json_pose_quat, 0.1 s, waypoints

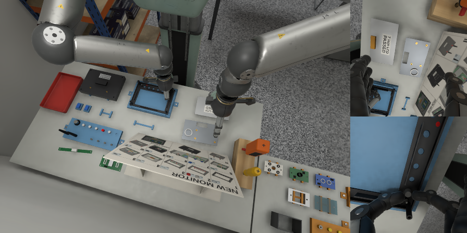R 251 20 24, -7 -1 -100, -94 -34 7, 11, tips 0 -15 129, 23 96 135, 0 13 131, -23 96 135. L 383 261 186, -1 1 -100, 98 19 -1, 126, tips 0 76 145, 23 -74 147, 0 -74 147, -23 -74 147. Base. Camera 642 184 789, -33 -11 -94, -26 97 -2
{"right": {"position": [0.251, 0.020, 0.024], "rotation": [0.025, 0.820, -0.572, -0.024], "gripper": 0.011, "thumb": [0.000, -0.015, 0.129], "index": [0.023, 0.096, 0.135], "middle": [0.000, 0.013, 0.131], "ring": [-0.023, 0.096, 0.135]}, "left": {"position": [0.383, 0.261, 0.186], "rotation": [0.006, -0.637, -0.771, 0.001], "gripper": 0.126, "thumb": [0.000, 0.076, 0.145], "index": [0.023, -0.074, 0.147], "middle": [0.000, -0.074, 0.147], "ring": [-0.023, -0.074, 0.147]}, "base": [0.000, 0.000, 0.000]}

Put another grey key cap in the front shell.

{"right": {"position": [0.251, 0.020, 0.037], "rotation": [0.029, 0.816, -0.576, -0.023], "index": [0.023, 0.102, 0.130], "middle": [0.000, 0.013, 0.130], "ring": [-0.023, 0.102, 0.130]}, "base": [0.001, 0.000, 0.000]}
